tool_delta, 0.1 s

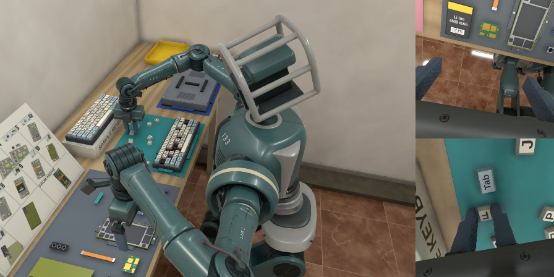R -274 875 1090, 0 100 0, 100 0 -9, 21. L -149 682 495, 0 100 0, 22 0 98, 110. Base. Camera 887, 3 64 77, 100 -4 0

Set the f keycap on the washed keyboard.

R500500501500500500494 L500500500 B500500500
